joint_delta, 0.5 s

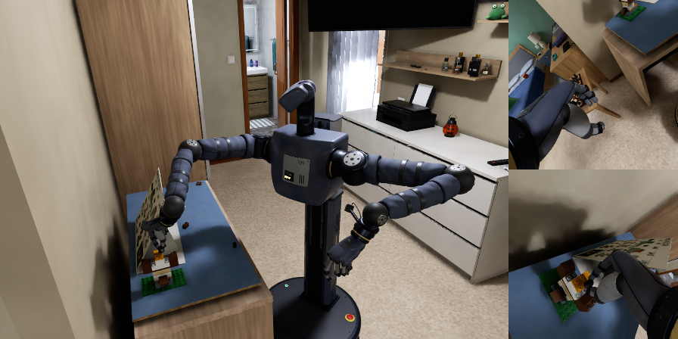R joints 102 21 -117 67 82 -99 132, 634 -249 931, 0 0 -100, 0 -100 0, 4, tips 15 32 124, 16 56 126, 7 45 62, -10 43 56, -22 41 51. L joints 59 100 -67 133 85 -44 6, 388 334 934, 0 0 -100, -87 50 0, 43, tips 15 -18 125, 24 -75 125, 6 -76 125, -10 -40 66, -22 -39 60. Torso joints 651. Base. Camera 1202 710 1681, -69 -60 -40, -63 77 -5

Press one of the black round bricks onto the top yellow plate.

R504499483503509517506496t502518494i503483493m500500500r500499500l501499501 Lt500500500i500500500r500500500l500500500
